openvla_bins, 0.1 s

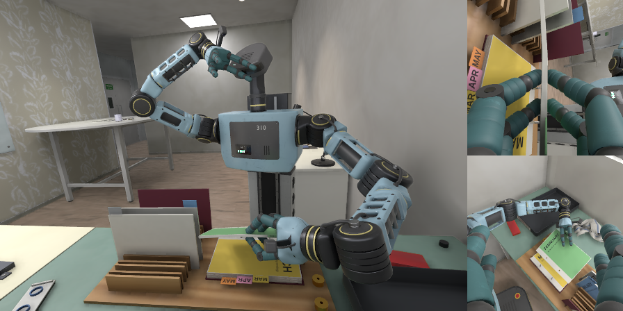R 3 -255 662, 54 62 -57, -78 11 -61, 112, tips 19 -66 131, 19 66 131, -19 66 131, -19 -66 131. L 52 176 497, -62 16 77, 0 -98 21, 0, tips 19 7 130, 19 -8 130, -19 -7 130, -19 7 130. Base. Camera 438, -6 -97 -24

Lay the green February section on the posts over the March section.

128 128 128 128 128 128 255 128 128 128 128 128 128 128 128 128 128 128 128 129 134 132 132 128 127 0 128 128 128 128 128 128 128 128 128 128 128 128 128 128 128
